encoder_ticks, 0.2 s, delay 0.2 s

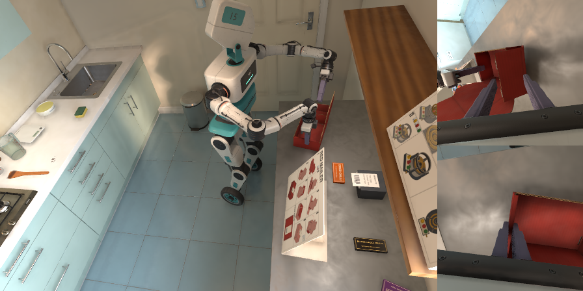R joints 84 24 -87 82 82 -89 55, 528 -111 62, 4 -1 -100, -5 100 -1, 9. L joints 59 52 -51 87 110 -78 30, 512 174 135, 3 -71 -70, -3 70 -72, 62. Torso joints 390. Base. Camera 764 -1188 1279, -43 53 -73, 87 47 -17
3003,2322,1056,2976,2986,1036,2670,9,2721,2637,1466,3041,3297,1156,2385,62,390,0,0,2048

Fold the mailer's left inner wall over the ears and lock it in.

3004,2319,1055,2972,2985,1033,2669,0,2696,2641,1450,3041,3261,1170,2376,62,390,0,0,2048
